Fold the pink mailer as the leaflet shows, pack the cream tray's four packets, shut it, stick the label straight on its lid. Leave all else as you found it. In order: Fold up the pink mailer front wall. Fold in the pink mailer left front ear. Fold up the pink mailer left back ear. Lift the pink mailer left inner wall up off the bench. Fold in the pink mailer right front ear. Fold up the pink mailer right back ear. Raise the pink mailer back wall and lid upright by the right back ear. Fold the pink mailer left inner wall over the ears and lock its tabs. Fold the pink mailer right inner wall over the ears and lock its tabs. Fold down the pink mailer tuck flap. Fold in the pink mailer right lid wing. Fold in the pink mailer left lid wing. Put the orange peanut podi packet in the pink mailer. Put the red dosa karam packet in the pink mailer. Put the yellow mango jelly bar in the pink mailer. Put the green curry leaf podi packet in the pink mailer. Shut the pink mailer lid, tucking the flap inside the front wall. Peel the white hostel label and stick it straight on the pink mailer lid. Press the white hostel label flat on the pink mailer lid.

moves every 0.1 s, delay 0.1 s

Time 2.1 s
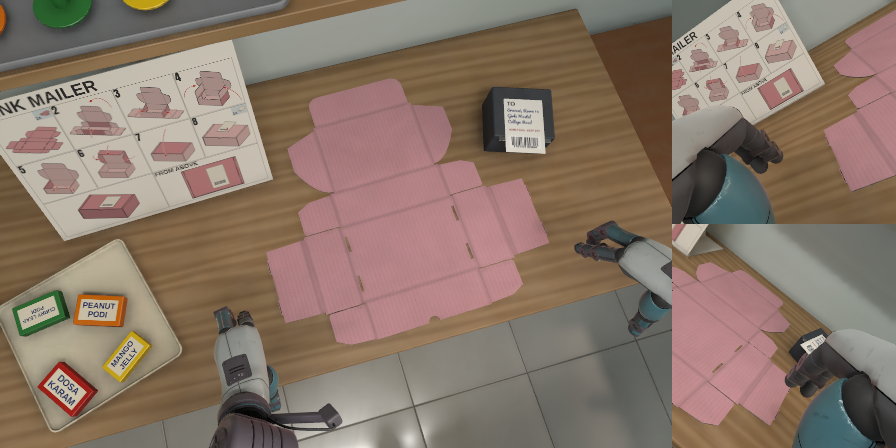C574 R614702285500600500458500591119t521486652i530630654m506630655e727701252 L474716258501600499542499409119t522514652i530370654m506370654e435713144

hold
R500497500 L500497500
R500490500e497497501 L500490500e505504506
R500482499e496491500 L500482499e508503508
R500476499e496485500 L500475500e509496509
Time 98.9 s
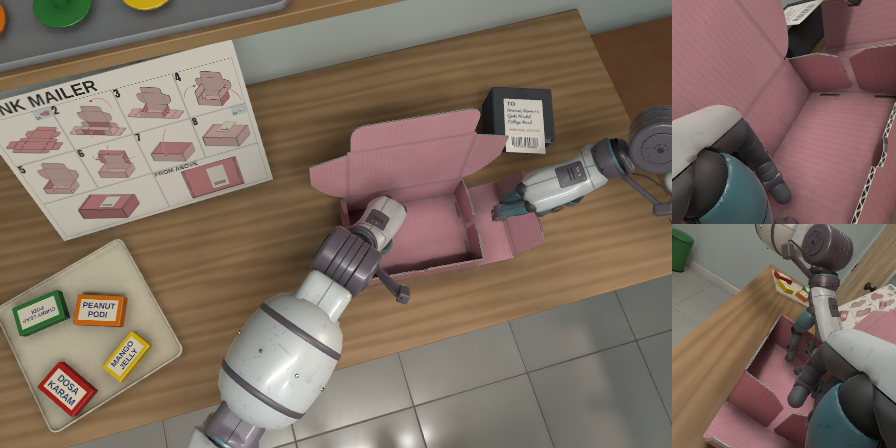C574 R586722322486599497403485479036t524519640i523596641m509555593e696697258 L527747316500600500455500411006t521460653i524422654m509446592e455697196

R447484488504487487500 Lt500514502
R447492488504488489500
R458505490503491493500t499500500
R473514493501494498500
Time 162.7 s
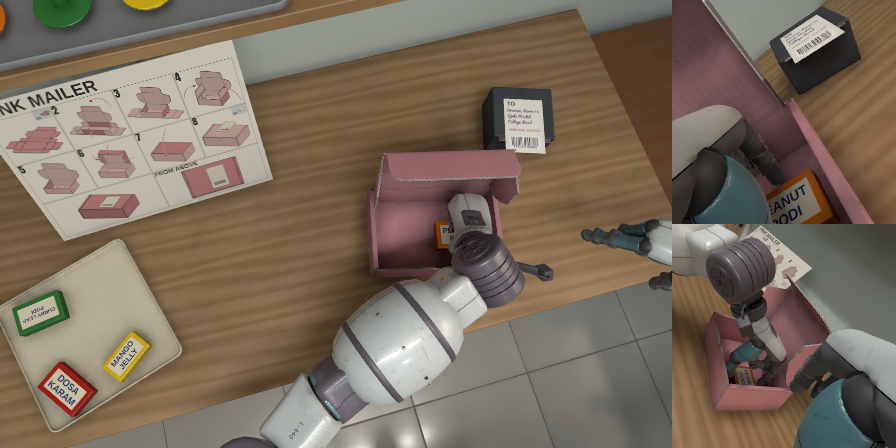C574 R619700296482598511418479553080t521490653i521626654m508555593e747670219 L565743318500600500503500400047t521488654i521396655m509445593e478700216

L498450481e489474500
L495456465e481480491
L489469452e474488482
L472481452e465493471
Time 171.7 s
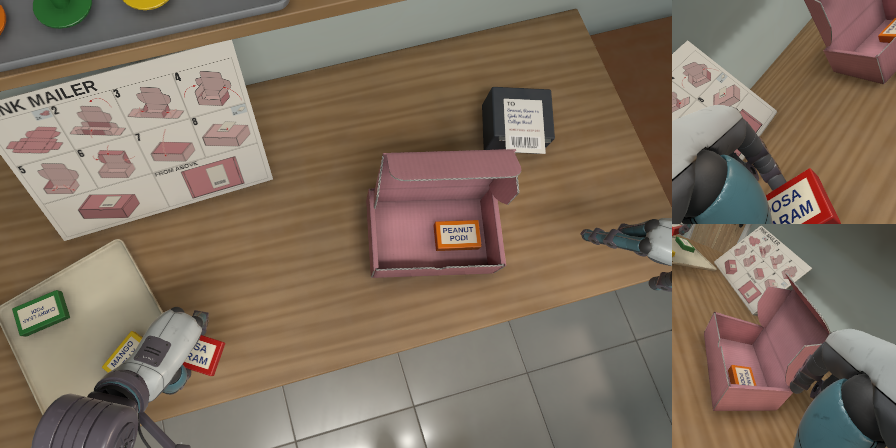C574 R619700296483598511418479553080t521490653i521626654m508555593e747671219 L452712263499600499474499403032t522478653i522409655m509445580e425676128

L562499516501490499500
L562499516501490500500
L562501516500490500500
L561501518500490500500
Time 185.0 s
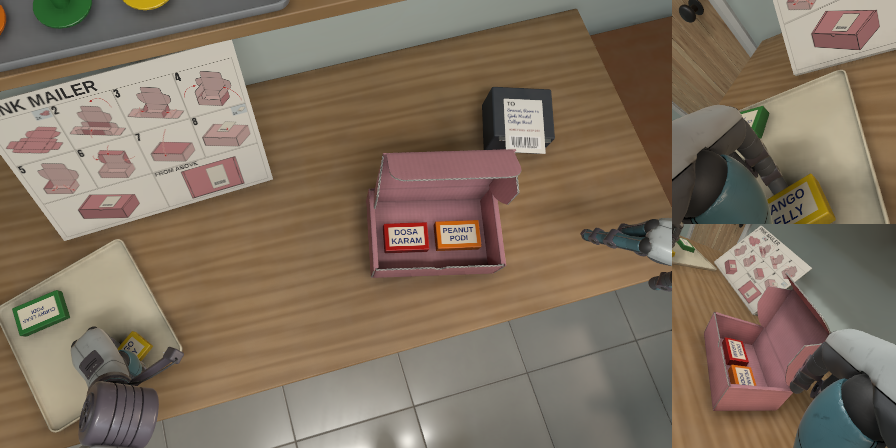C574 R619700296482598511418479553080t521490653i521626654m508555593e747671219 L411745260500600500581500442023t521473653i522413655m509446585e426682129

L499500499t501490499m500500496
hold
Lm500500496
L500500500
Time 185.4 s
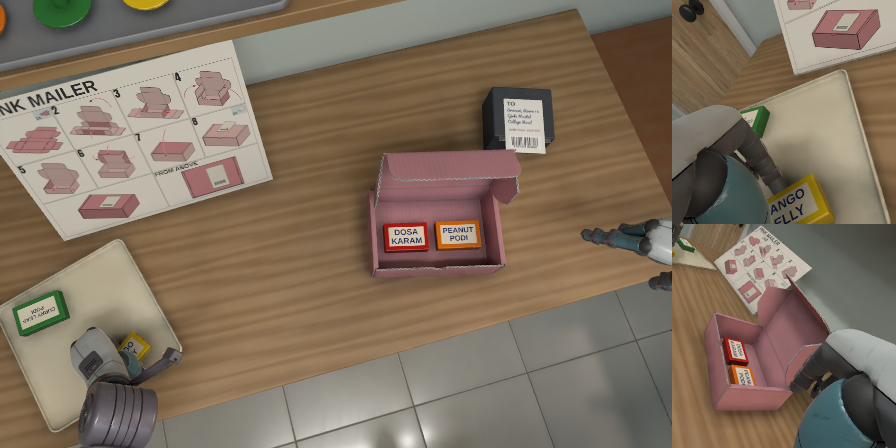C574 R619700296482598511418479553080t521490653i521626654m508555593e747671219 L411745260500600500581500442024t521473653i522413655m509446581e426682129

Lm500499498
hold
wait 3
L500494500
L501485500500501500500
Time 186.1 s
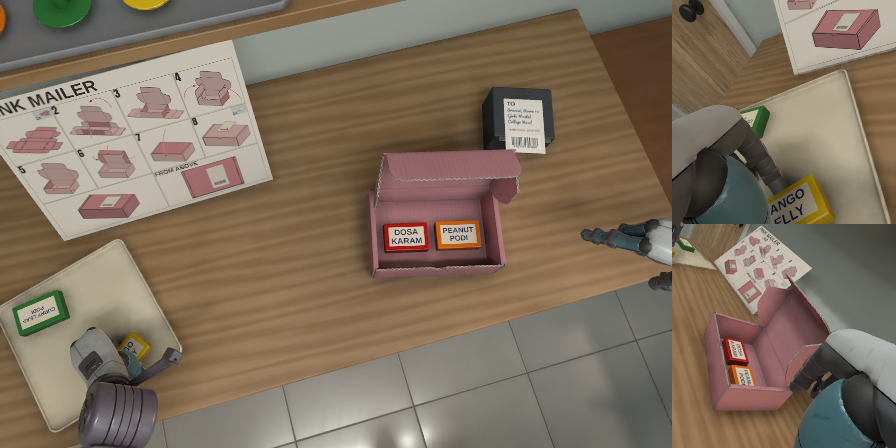C574 R619700296482598511418479553080t521490653i521626654m508555593e747671219 L411745260500600500581500442024t521473653i522413655m509445579e426682129

L505465501500502500500
L513449502500504500500
L527446504500507500500e499488503
L540455506500511500500e499488504
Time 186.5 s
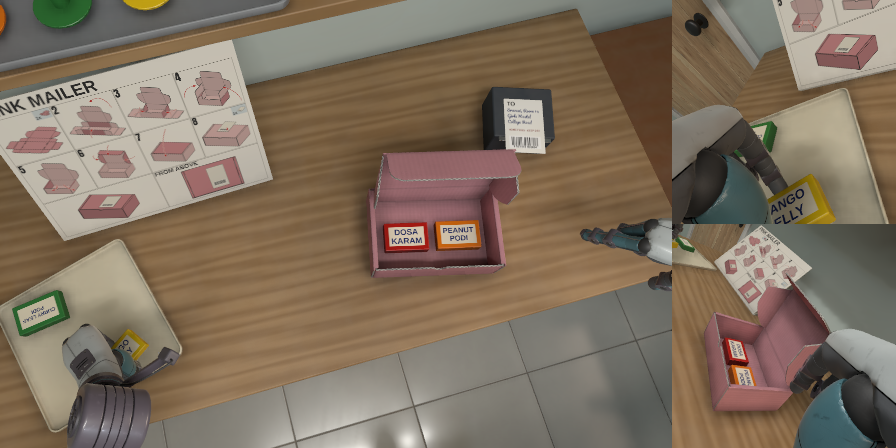C574 R619700296483598511418479553080t521490653i521626654m508555593e747671219 L414732261500600500579500439024t521473653i522413655m509445579e425680128

L550466509500514500500
L556475510499515500500
L559482510499516499500
L561487510499517499500
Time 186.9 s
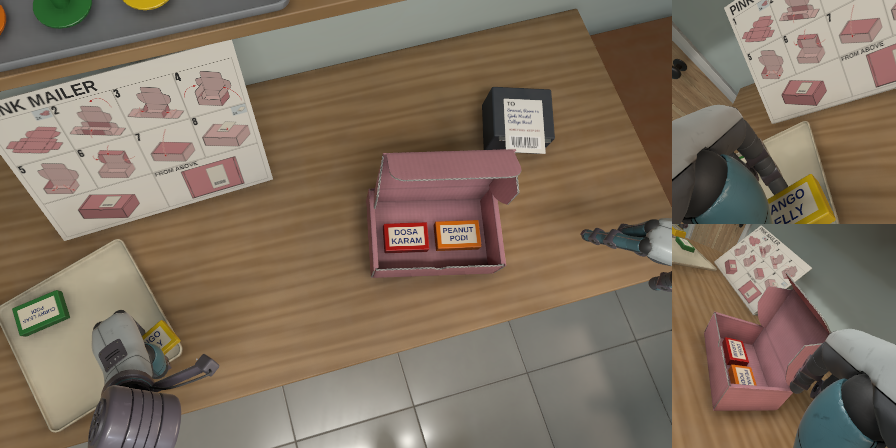C574 R619700296483598511418479553080t521490653i521626654m508555593e747670219 L434717264499600500567501426024t521473653i522413655m509445579e425677131

L562493511500518499500e502501519
L562497511500518499500e503501522
L563499511500517499500e504503525
L563500511500517500500
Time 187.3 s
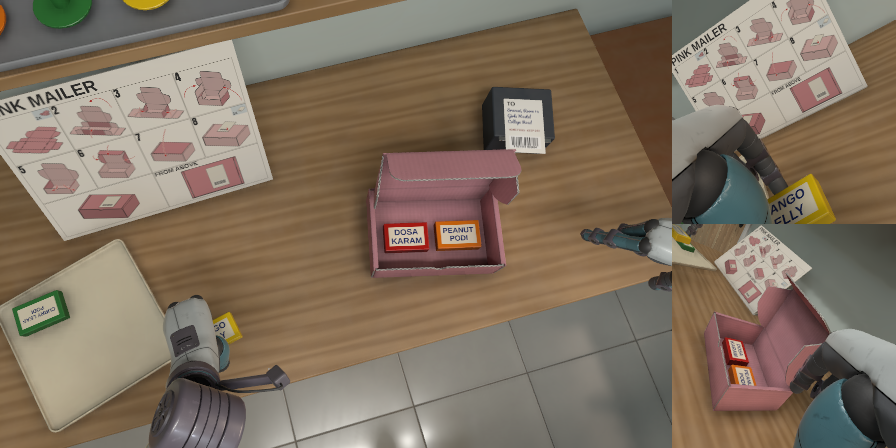C574 R619700296483598511418479553080t521490653i521626654m508555593e747670219 L460713268500600500546500411024t521473653i522413655m509445579e426678139

L563501511500518500500
L562501511500518499500
L562501511500516499500e510508535
L562501512500514499500e513506540
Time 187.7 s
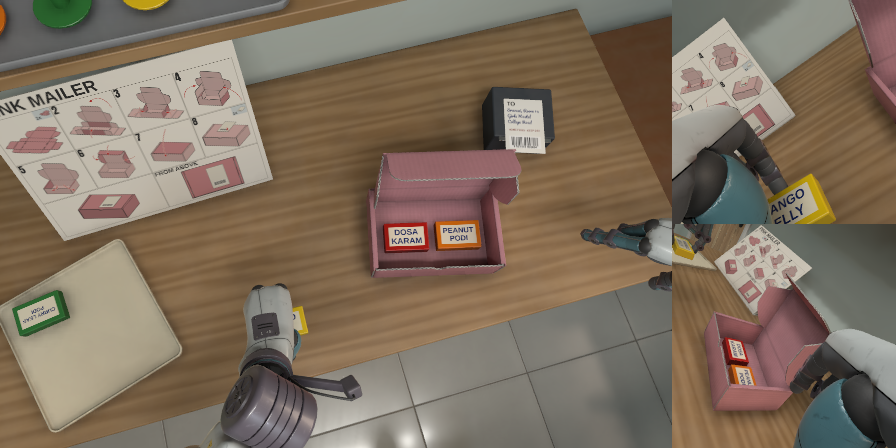C574 R619700296483598511418479553080t521490653i521626654m508555593e747670219 L486713272499600500522500402024t521473653i522413655m509445579e429681152

L561502515500510499500e515506543
L560503518500507499500e519508547
L560504521e524508552
L559505522e528508553
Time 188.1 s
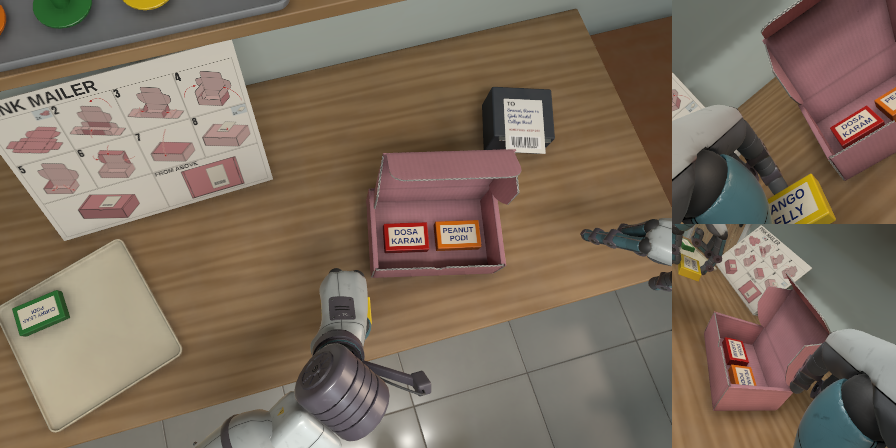C574 R619700296483598511418479553080t521490653i521626654m508555593e747670219 L513714278500600500506500400024t521473653i522413655m509445579e436684170

L559505522e531508552
L559505522e534507551
L559505522e537506549
L558505522e539505546
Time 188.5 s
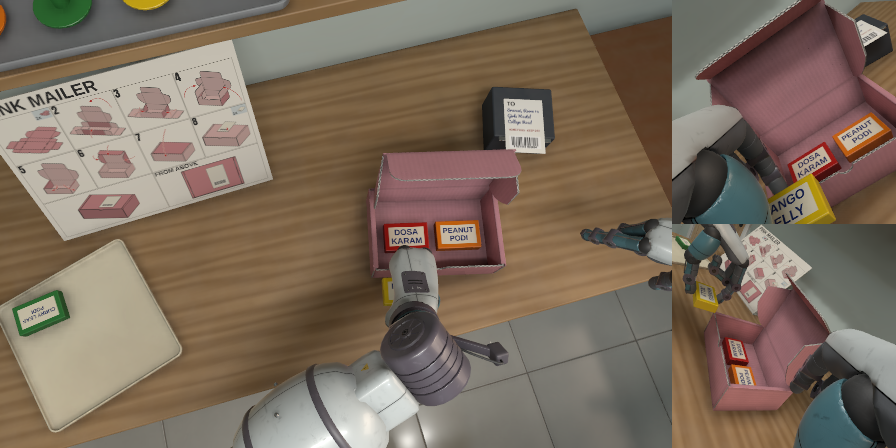C574 R619700296483598511418479553080t521490653i521626654m508555593e746670219 L538716287500600500505500400024t521473653i522413655m509445579e449687192

L553504520e538503541
L545505516
L526502510
L509500503
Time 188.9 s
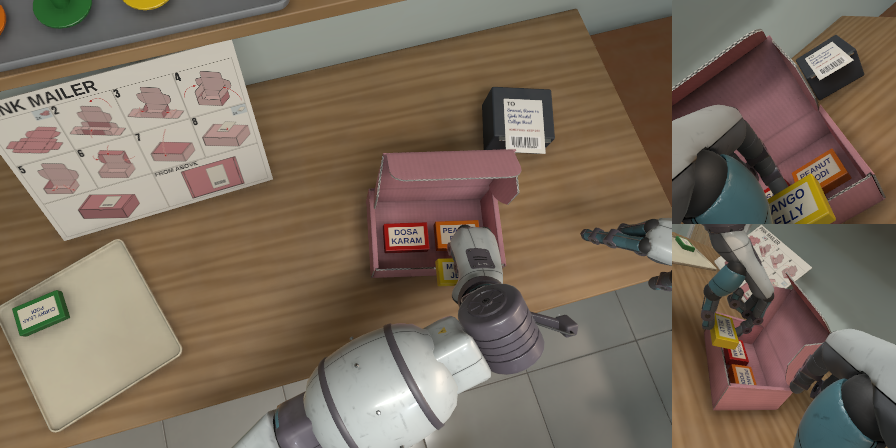C574 R619700296483598511418479553080t521490653i521626654m508555593e747670219 L561718296500600500505500400024t521473653i522413655m509445579e465689210

hold
hold
hold
hold
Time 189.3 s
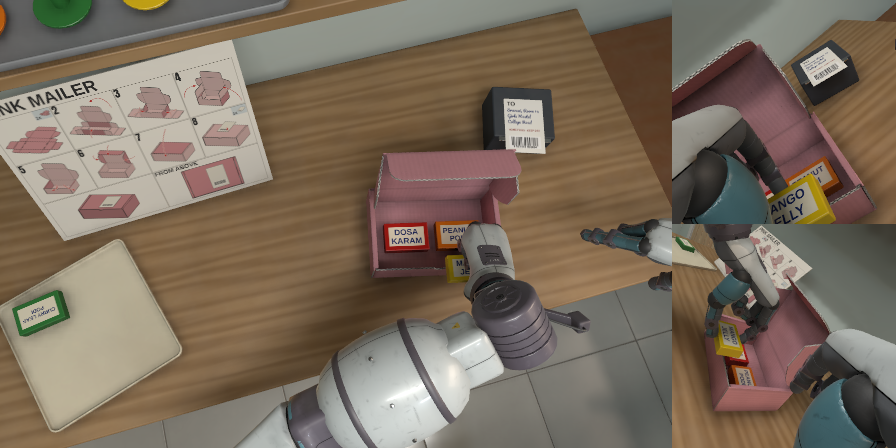C574 R619700296483598511418479553080t521490653i521626654m508555593e747670219 L563718296500600500505500400024t521473653i522413655m509445579e467689211

hold
hold
hold
hold
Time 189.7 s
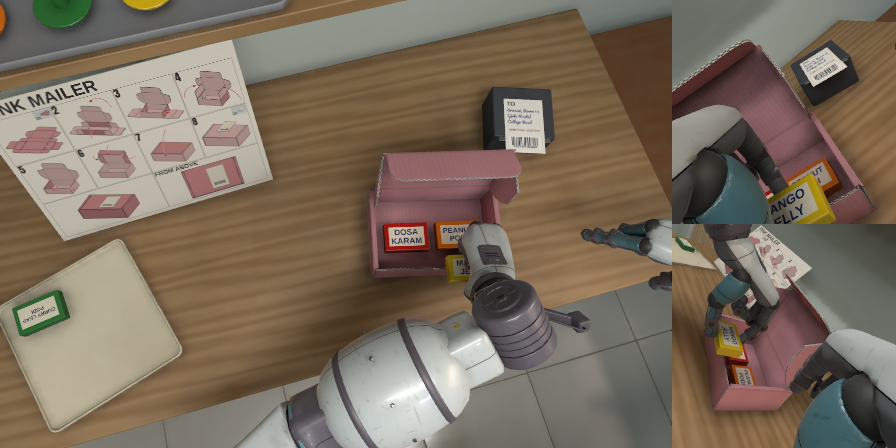C574 R619700296482598511418479553080t521490653i521626654m508555593e747670219 L563718297500600500505500400024t521473653i522413655m509445579e467689211

L500500500
hold
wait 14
L502504517500501500500
L503510534
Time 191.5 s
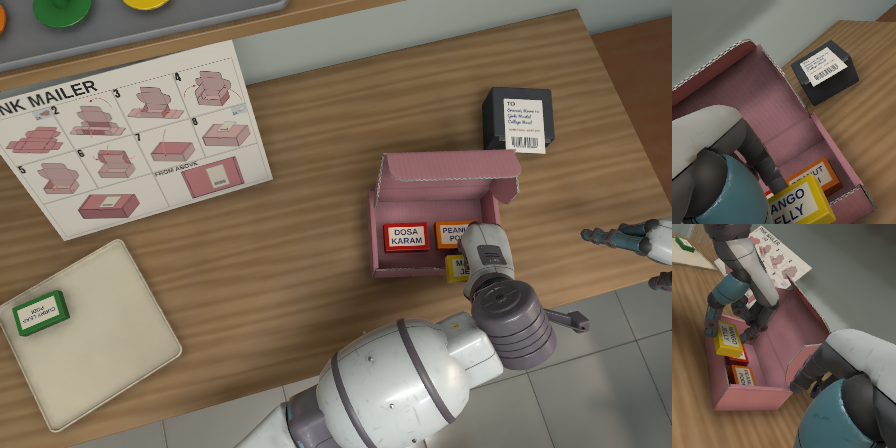C574 R619700296482598511418479553080t521490653i521626654m508555593e747670219 L563718297500600500505500400024t521473653i522413655m509445579e467689211

L504514541e519503515
L504517538e517502513
L503522529
L501527520
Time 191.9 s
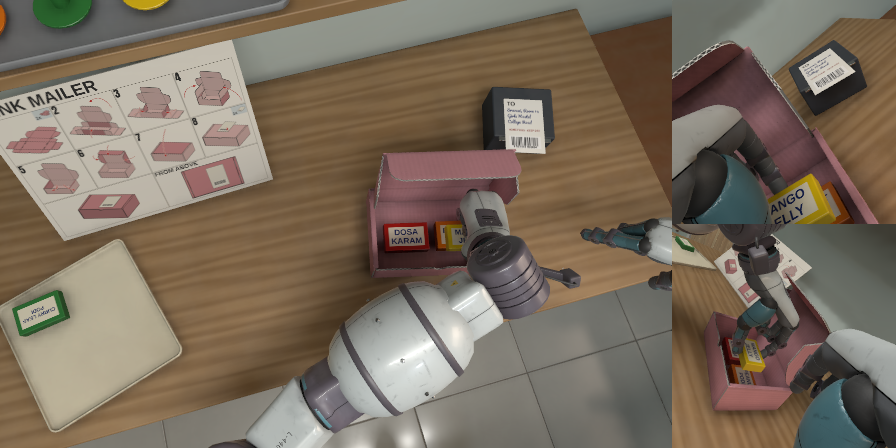C574 R619700296483598511418479553080t521490653i521626654m508555593e747670219 L565725313500600499504499400024t521473653i522413655m509445579e474690217

L501527511
L500523506
L500519502
L500516502
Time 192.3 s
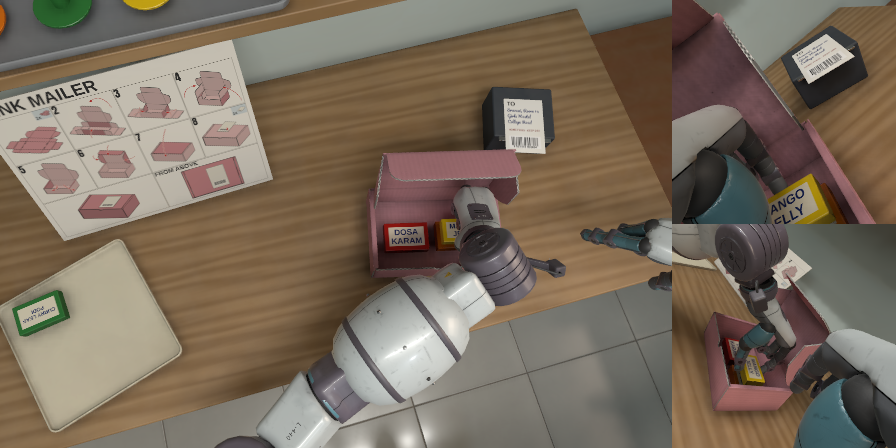C574 R619700296483598511418479553080t521490653i521626654m508555593e747670219 L565736317500600500504500400024t521473653i522413655m509445579e477696217

L500510501e500502499
L500507500t501493499i501508499m500499500
L500502500t500498500i500503500m500499500
Lt500501500i500499500m500501500
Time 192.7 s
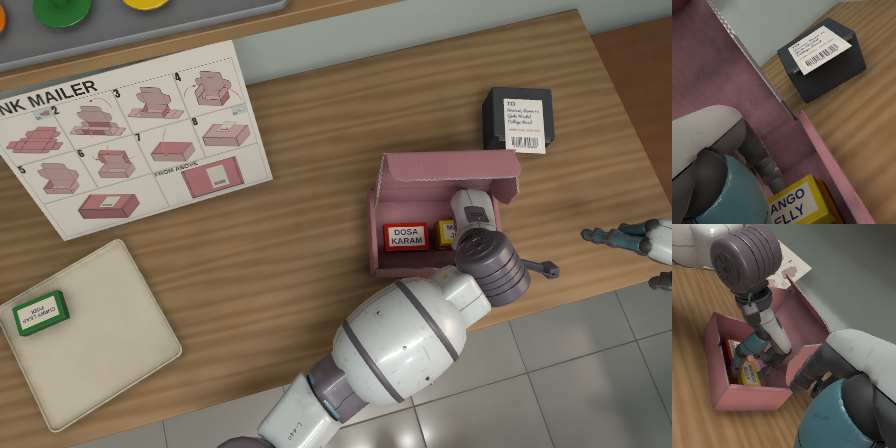C574 R619700296482598511418479553080t521490653i521626654m508555593e747670219 L565740318500600500504500400024t521473653i522413655m509445579e477698217

L500499500500501500500m500501500
L500500500t500501500
Li500499500
Lt500503500i499497500
Lt500507500i499492500m500500504
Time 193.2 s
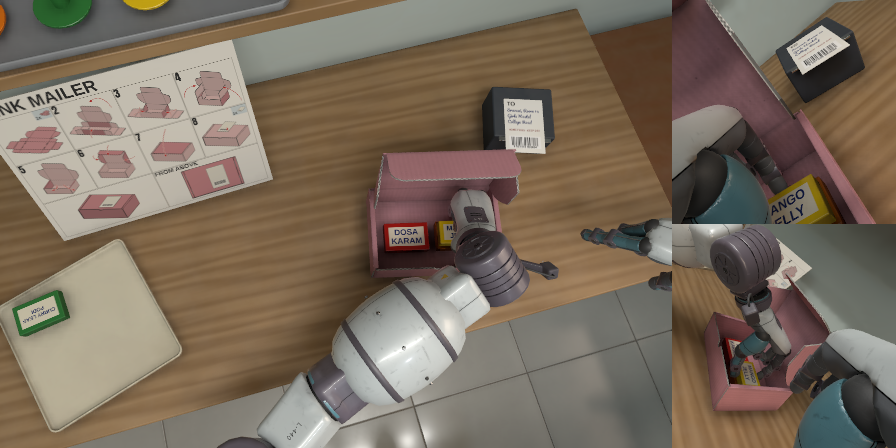C574 R619700296482598511418479553080t521490653i521626654m508555593e747670219 L565740318500600500503500400027t521475653i522411655m509445579e477698217

Lt500508500i499491500m500500507
Lt500505500m500501510
Li500497500m500501509
Lm500500506
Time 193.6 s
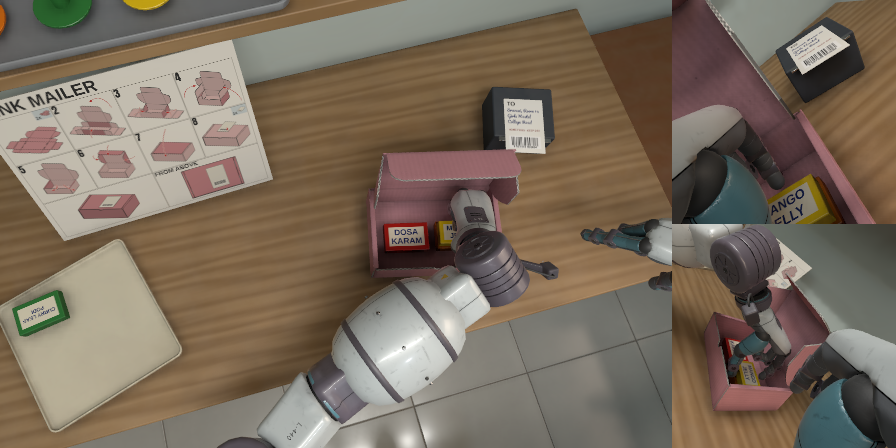C574 R619700296482598511418479553080t521490653i521626654m508555593e747670219 L565740318500600500503500400038t521482653i521402655m509446586e477698217

Lm500499504
hold
hold
hold
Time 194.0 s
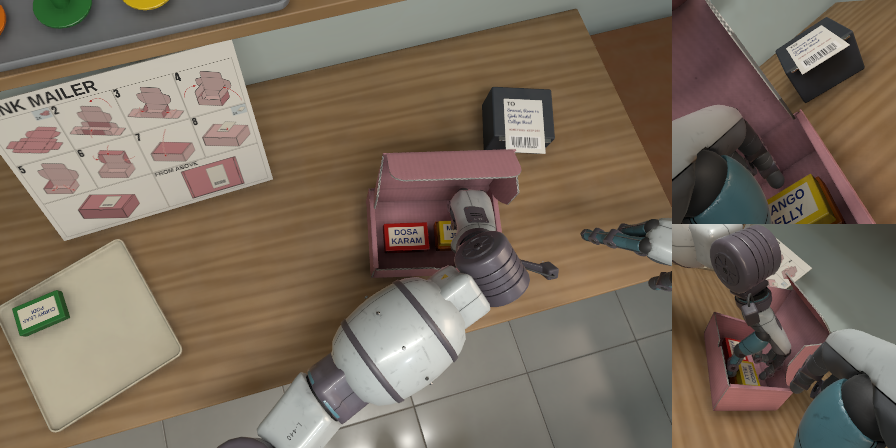C574 R619700296482598511418479553080t521490653i521626654m508555593e747670219 L565740318500600500503500400039t521483653i521401655m509445593e477698217

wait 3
L500483497
L500466492t500501500i500498500
L499456479t500505500i500495500e489479499
L496458465t500506500i500494500e482480492
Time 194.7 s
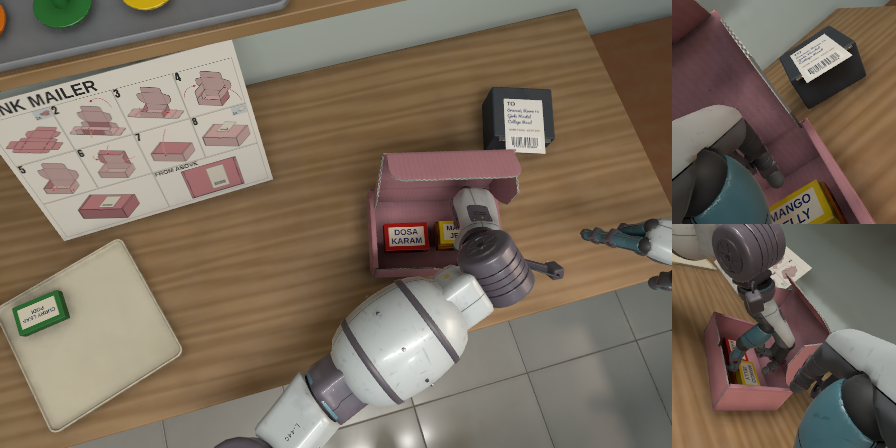C574 R619700296482598511418479553080t521490653i521626654m508555593e747670219 L565733316500600500503500400040t521483653i521401655m509445593e476695217

L486467454e473486482
L474477450e465491472
L458488457e460495463
L445492468e458495456
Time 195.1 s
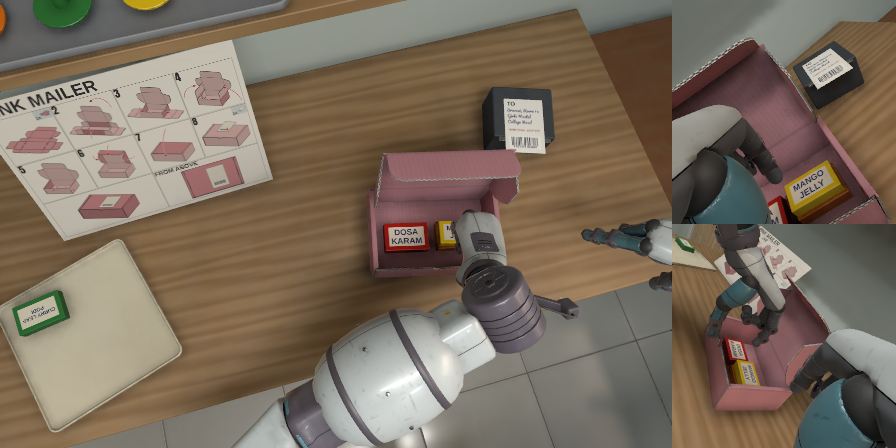C574 R619700296482598511418479553080t521490653i521626654m508555593e747671219 L559719299500600501503501400048t521488653i521395655m509445593e465689210

L439494474e458495451
L437495476e461494449
L438494477e464492448
L438495476e467490446
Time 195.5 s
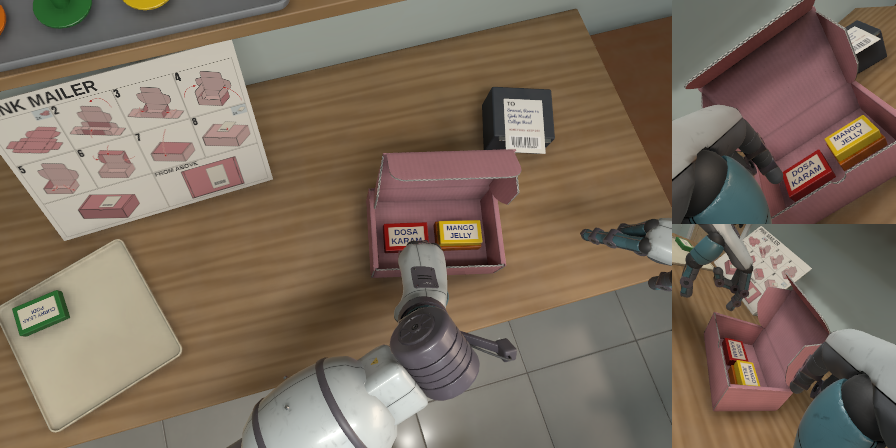C574 R619700296482598511418479553080t521490653i521626654m508555593e747670219 L535716287500600501503501400048t521489653i521395655m509445593e447687190

L438495478499499500500
L437495481499498500500
L436498486499497500500
L435498490500497500500e484489455
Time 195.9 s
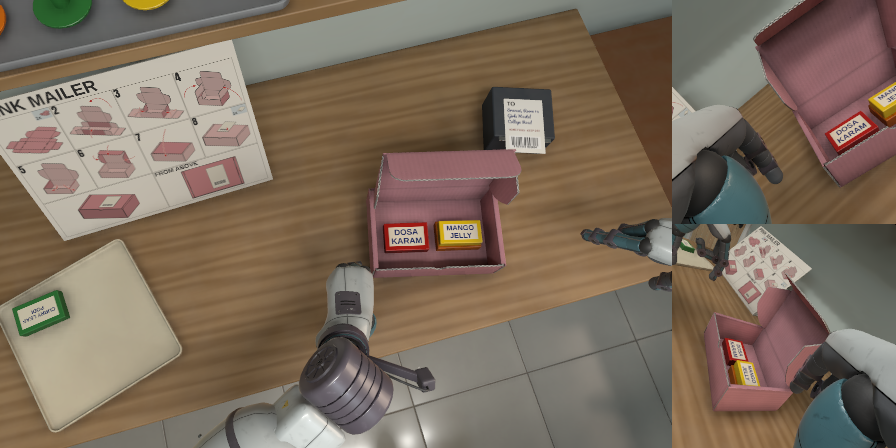C574 R619700296482598511418479553080t521490653i521626654m508555593e747671219 L508713278500600500504500400048t521489653i521395655m509445593e434684167

L435499495500496500500
L434499498500495500500
L435500499500494500500
L434500499500494501500e495494476
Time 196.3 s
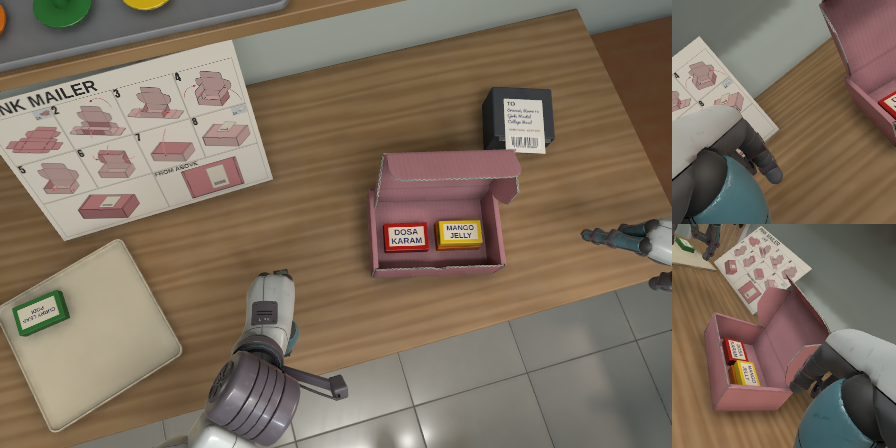C574 R619700296482598511418479553080t521490653i521626654m508555593e747671219 L480713276501600500510500401048t521489653i521395655m509445593e429680150

L434500500500495501500e496492480
L434500499500495501500e497494483
L435500499500494500500e497494484
L434500499500494500500
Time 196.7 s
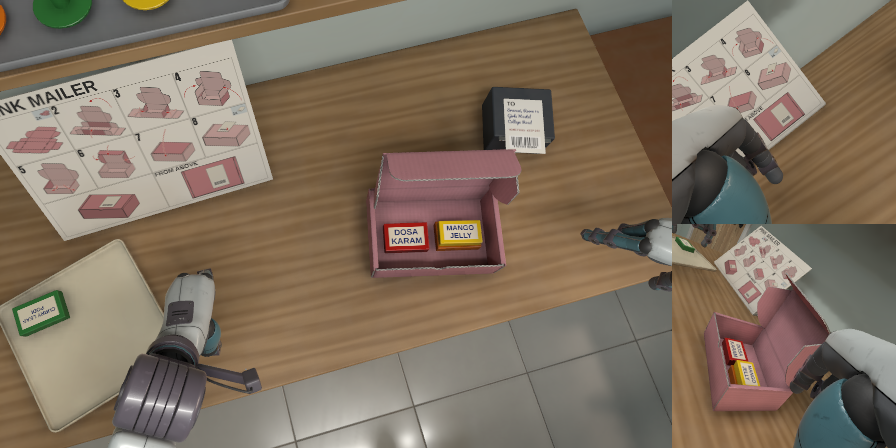C574 R619700296482598511418479553080t521490653i521626654m508555593e747670219 L452713275500600500518500402048t521489653i521395655m509445593e427678140

L434499500501494501500
L434501500500494501500
L435503499500494501500
L435506499500495501500
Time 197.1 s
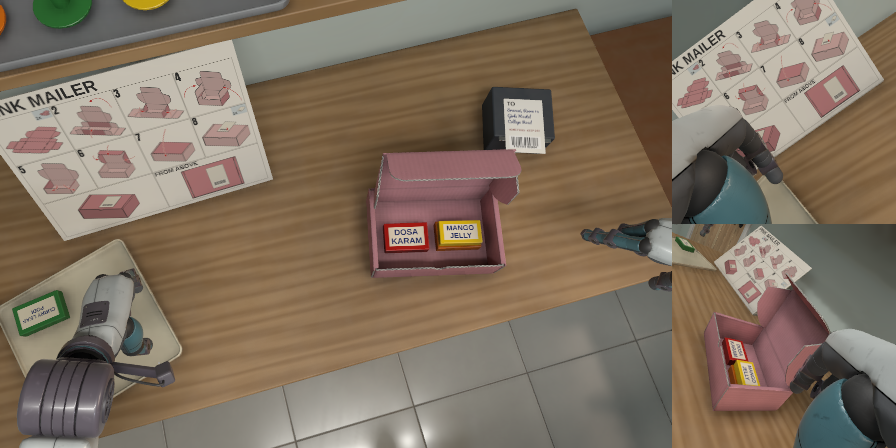C574 R619700296482598511418479553080t521490653i521626654m508555593e747671219 L424713275501600500526499404048t521489653i521395655m509445593e426677137

L435510499501495501500e500499505
L436514500501494501500
L437517500501494501500
L438521501500495501500
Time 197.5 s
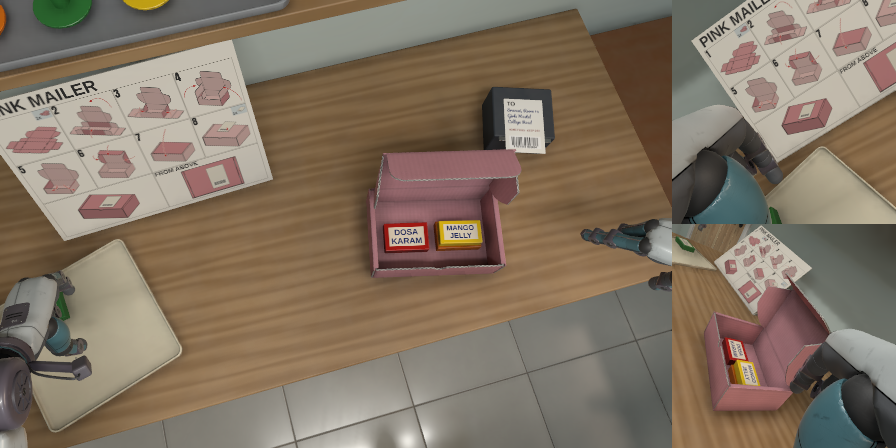C574 R619700296482598511418479553080t521490653i521626654m508555593e747671219 L396717275501600500534500406048t521489653i521395655m509445593e426677139

L437522500500495501500
L442520501500495501500e506503525
L464513500
L488504501
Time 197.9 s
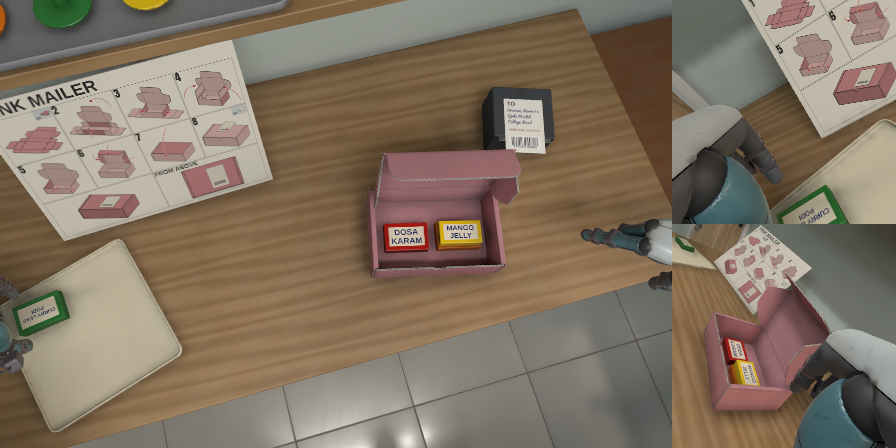C574 R619700296483598511418479553080t521490653i521626654m508555593e747671219 L370725275502600500540499409048t521489653i521395655m509445593e428680149

hold
hold
L500500500500499501500
hold
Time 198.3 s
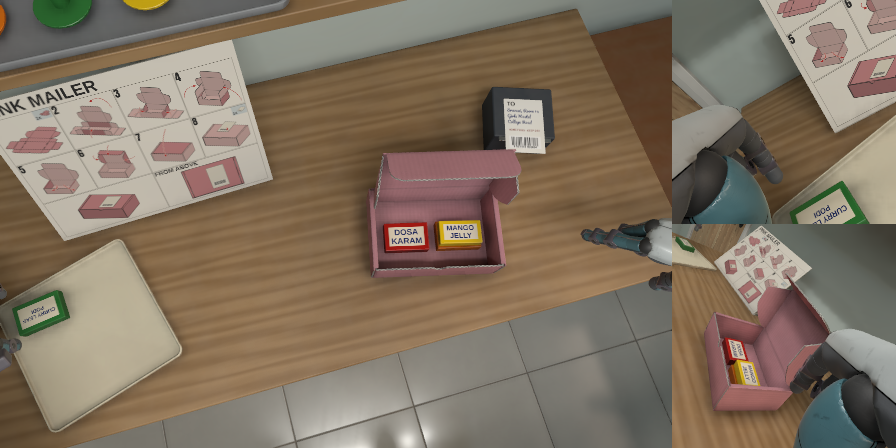C574 R619700296482598511418479553080t521490653i521626654m508555593e747670219 L367726275500600500541500409048t521489653i521395655m509445593e429680151

hold
hold
L501500500
hold
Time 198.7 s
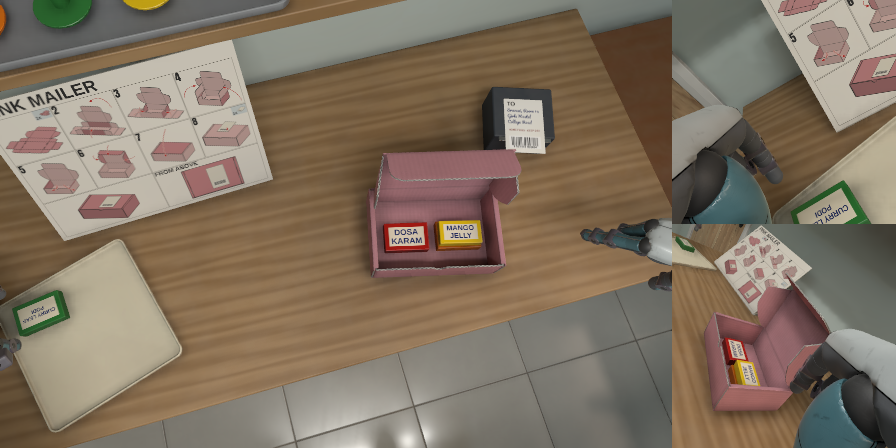C574 R619700296483598511418479553080t521490653i521626654m508555593e747670219 L367726275500600500542500409048t521489653i521395655m509445593e429680151

hold
hold
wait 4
L506520508500501500500
L510539514500502500500t500497500i500501500
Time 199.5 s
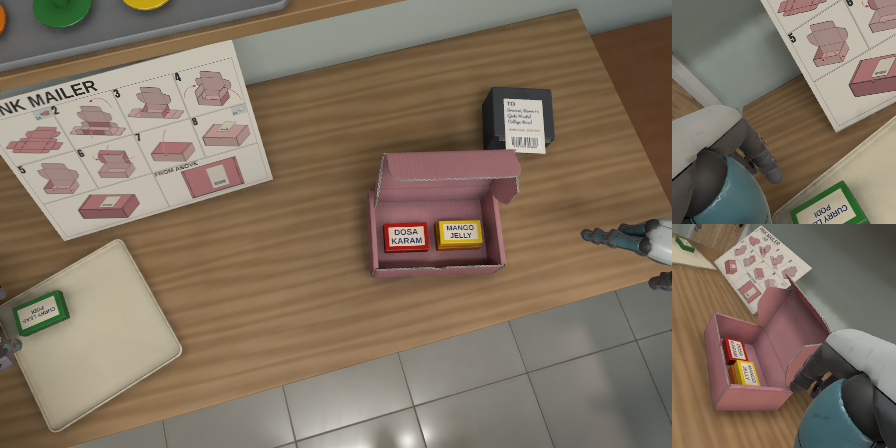C574 R619700296482598511418479553080t521490653i521626654m508555593e747670219 L367726275500600500542500409048t521489653i521395655m509445593e429680150

L509544512t500494500i500504500
L503533506
L501521501t500496500i500504500
L500512499t500496500i500505500
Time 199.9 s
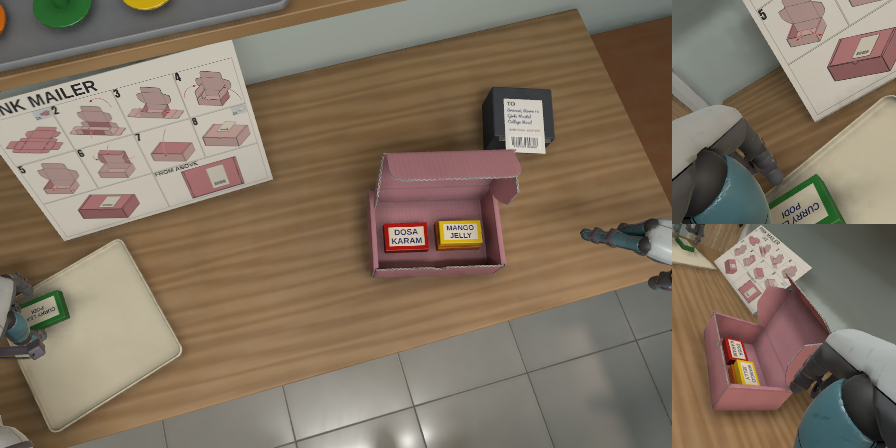C574 R619700296483598511418479553080t521490653i521626654m508555593e747670219 L370742279500600499540500408042t521484653i521398655m509445593e430686154

L500505500i500505500
Lt500497500i500505500
Lt500497500i500505500
Lt500496500i501506500
